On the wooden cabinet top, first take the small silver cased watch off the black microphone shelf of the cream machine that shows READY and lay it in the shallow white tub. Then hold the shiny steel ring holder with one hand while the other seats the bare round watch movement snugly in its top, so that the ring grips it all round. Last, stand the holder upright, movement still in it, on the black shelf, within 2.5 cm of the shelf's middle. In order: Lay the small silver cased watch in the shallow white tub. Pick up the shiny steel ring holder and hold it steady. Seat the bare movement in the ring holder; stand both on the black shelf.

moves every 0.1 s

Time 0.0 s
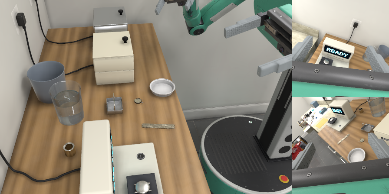C541 R524603488465526410416533542110e568662587 L543567360406525475472491596110e651618340

R501499501 L501499501500500500496
L498505500500500499500
L493514498500501498492
L486525496500502497500
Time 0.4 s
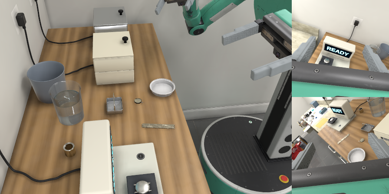C541 R524603488465526410416533542110e568662587 L541571359407527476473492596098e652619341

L481536493500503495492
L477542491499503494500
L476545491499503493492
L476545492500503493500
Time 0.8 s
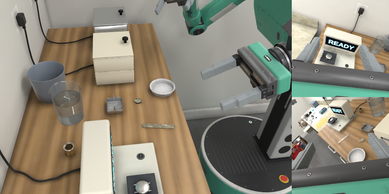C541 R524603488465526410416533542110e568662587 L530589355409535479476495597082e653622342

L476544492500503494492e499501500
L476545491500503494500e496500500
L476545491500503494491e494497499
L476545490500503493500e490496498
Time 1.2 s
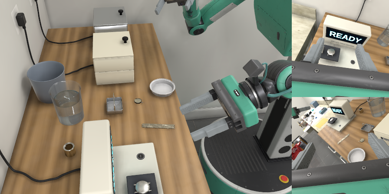C541 R524602488465526410416533542110e568662587 L520609351411543483480497598065e652622342

L477545491500503493492
L476545491499503493500
L477543491499503494493e480511504
L477542491500503494500e478518507
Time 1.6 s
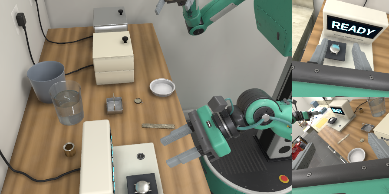C541 R524602488465526410416533542110e568662587 L511625347415551486484499599050e646623342

L478542492500503494497e476521509
L482533494500502495500e480515507
L488524496500501497500e485507504
L494512498500501498500e492499500
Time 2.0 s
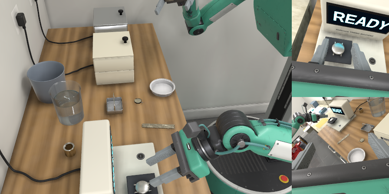C541 R524603487465526410416533542110e568662587 L502641344418557489487500599047e638629344

L499504500
hold
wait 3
L502498501
L502497501
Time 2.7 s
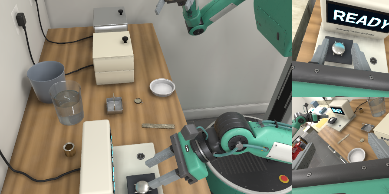C541 R524603488465526410416533542110e568662587 L502642344419558490487500599047e638628344

hold
hold
hold
L496508502
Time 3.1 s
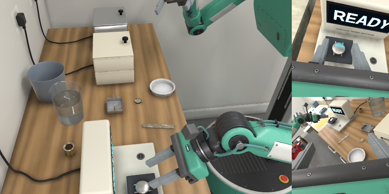C541 R524602488465526410416533542110e568662587 L502642343419558490487500599047e638628344

L491518502e492506504
L488525501499500501500e490504503
L489524500e490507504
L493521501e492508504
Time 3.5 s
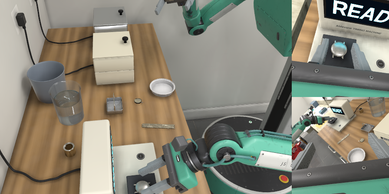C541 R524603488465526410416533542110e568662587 L497651344419557489487500599047e635630345

L497513501e495503502
L500505500e497500501
L501501501e498500501
L501499501
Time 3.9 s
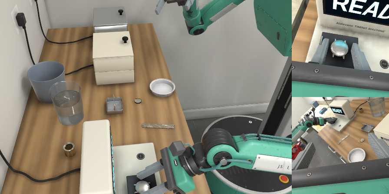C541 R524602488465526410416533542110e568662587 L496655344418557489487500599047e634630346

L501499501500500500484
hold
hold
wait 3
L501488502
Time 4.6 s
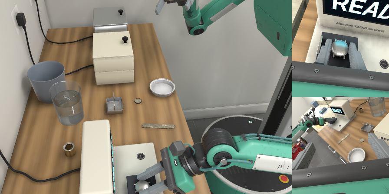C541 R524603488465526410416533542110e568662587 L496655344418557490488500599035e634630346

L501478506
L504476522500499500500
L507484540
L509491551500499500500
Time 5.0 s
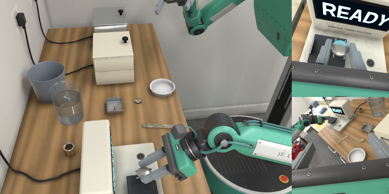C541 R524602488465526410416533542110e568662587 L498648352419557489486500599035e634629345

L509496554e493518509
L509498555e490522512
L508498554500499500500e488523514
L509498554e485521515
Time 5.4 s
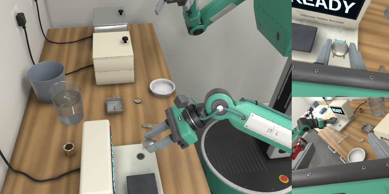C541 R524602488465526410416533542110e568662587 L501647374419557488485500599035e631637349

L509498555e483522517
L510499555e481523519
L509499554500499500500e478523522
L509500555e476523525
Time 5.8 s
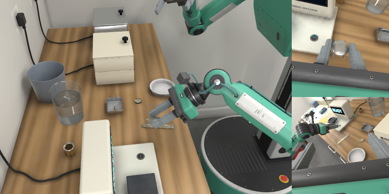C541 R524603488465526410416533542110e568662587 L505647396419557487484501599035e624646357

L509499555500499500500e475523527
L509500555e474522529
L509500554501499500500e473521531
L509503555e474521534
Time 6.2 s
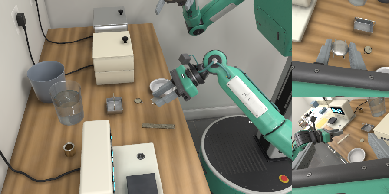C541 R524603488465526410416533542110e568662587 L508647416419557486483500599035e614655369

L509507553500499499500e478521536
L509512553e481520538
L509515551e486519537
L509519547500499500500e490519535
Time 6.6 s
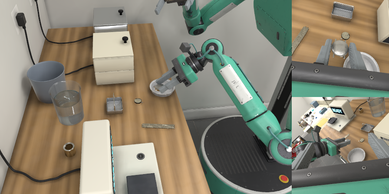C541 R524602488465526410416533542110e568662587 L512651441420558485482500598035e606664384

L508520542e493517531
L506517533e496512524
L504511523e498508517
L503505511
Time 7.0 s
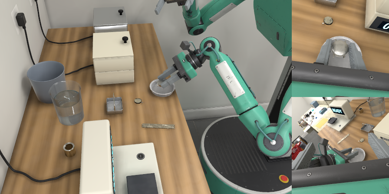C541 R524602488465526410416533542110e568662587 L514658455420557484481500598035e604669395

hold
hold
hold
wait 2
L500500499
